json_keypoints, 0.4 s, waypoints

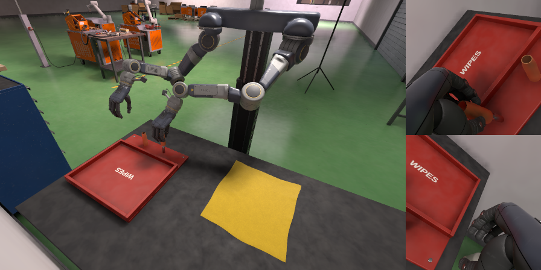R 516 -462 161, 1 0 -100, 100 -1 1, 38, tips 15 20 124, 21 74 126, 4 73 126, -12 74 121, -28 76 110. L 527 -218 114, 0 1 -100, -94 35 1, 17, tips 15 -30 124, 21 -62 125, 4 -63 125, -12 -58 122, -27 -60 109. Base. Camera 1064 283 654, -71 -37 -59, -48 88 3
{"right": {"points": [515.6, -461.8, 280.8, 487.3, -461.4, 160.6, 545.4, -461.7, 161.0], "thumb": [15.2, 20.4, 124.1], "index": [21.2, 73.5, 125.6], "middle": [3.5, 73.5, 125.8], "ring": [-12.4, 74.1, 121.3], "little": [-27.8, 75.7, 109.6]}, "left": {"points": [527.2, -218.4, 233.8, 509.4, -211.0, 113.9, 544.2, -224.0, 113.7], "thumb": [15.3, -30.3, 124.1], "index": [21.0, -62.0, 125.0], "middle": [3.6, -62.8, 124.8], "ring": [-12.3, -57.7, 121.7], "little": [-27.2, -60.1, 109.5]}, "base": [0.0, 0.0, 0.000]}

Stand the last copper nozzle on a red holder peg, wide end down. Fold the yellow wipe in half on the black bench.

{"right": {"points": [515.4, -464.1, 281.0, 487.1, -464.0, 160.8, 545.3, -464.4, 161.2], "thumb": [15.2, 20.5, 124.1], "index": [21.1, 73.3, 125.8], "middle": [3.6, 73.0, 125.7], "ring": [-12.4, 74.2, 121.2], "little": [-27.9, 75.9, 109.6]}, "left": {"points": [527.3, -220.4, 233.2, 516.9, -216.1, 113.2, 537.8, -223.8, 113.2], "thumb": [16.3, -42.4, 120.8], "index": [20.4, -54.6, 122.7], "middle": [4.1, -56.5, 122.2], "ring": [-12.4, -58.1, 121.7], "little": [-27.0, -60.1, 109.5]}}
